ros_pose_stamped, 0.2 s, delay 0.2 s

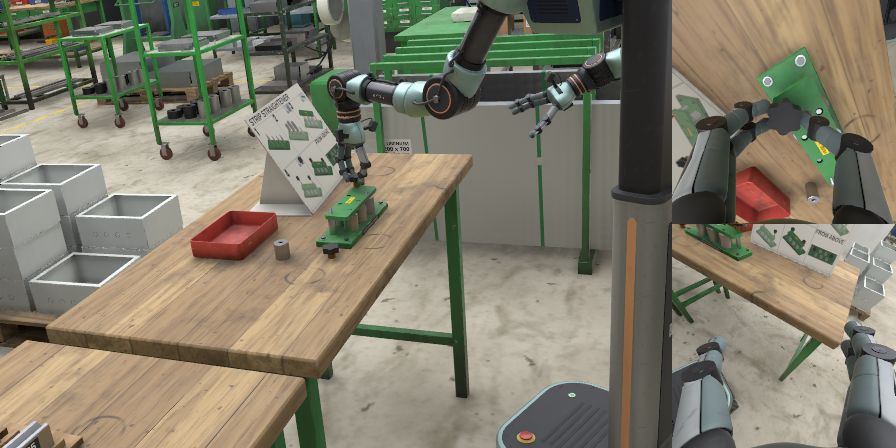R 365 -248 141, 62 61 -50, 77 -58 25, 126, tips 0 -75 146, 12 74 147, -12 74 147. L 551 244 100, 0 0 -100, -98 20 0, 29, tips 0 24 145, 12 -23 146, -12 -21 146. Base. Camera -791 1574 722, 68 -63 -37, -71 -70 -11
right_pose: {position: {x: 0.3652, y: -0.2480, z: 0.1413}, orientation: {x: -0.744, y: -0.441, z: -0.488, w: 0.118}}
right_gripper: {position: 0.1261}
right_thumb: {thumb_x: 0.0000, thumb_y: -0.0749, thumb_z: 0.1456}
right_index: {index_x: 0.0115, index_y: 0.0736, index_z: 0.1467}
right_middle: {middle_x: -0.0115, middle_y: 0.0736, middle_z: 0.1467}
left_pose: {position: {x: 0.5508, y: 0.2436, z: 0.1001}, orientation: {x: 0.633, y: -0.774, z: -0.001, w: 0.000}}
left_gripper: {position: 0.0290}
left_thumb: {thumb_x: 0.0000, thumb_y: 0.0244, thumb_z: 0.1454}
left_index: {index_x: 0.0115, index_y: -0.0226, index_z: 0.1464}
left_middle: {middle_x: -0.0115, middle_y: -0.0208, middle_z: 0.1463}
base: {forward: 0.0000, left: 0.0000, turn_left: 0.000}

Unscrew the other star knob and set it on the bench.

right_pose: {position: {x: 0.3656, y: -0.2484, z: 0.1410}, orientation: {x: -0.744, y: -0.441, z: -0.488, w: 0.118}}
left_pose: {position: {x: 0.5516, y: 0.2430, z: 0.1003}, orientation: {x: 0.909, y: -0.416, z: -0.003, w: 0.002}}
left_gripper: {position: 0.0137}
left_thumb: {thumb_x: 0.0000, thumb_y: -0.0011, thumb_z: 0.1349}
left_index: {index_x: 0.0115, index_y: -0.0020, index_z: 0.1394}
left_middle: {middle_x: -0.0115, middle_y: -0.0018, middle_z: 0.1393}
base: {forward: -0.0002, left: -0.0001, turn_left: 0.000}
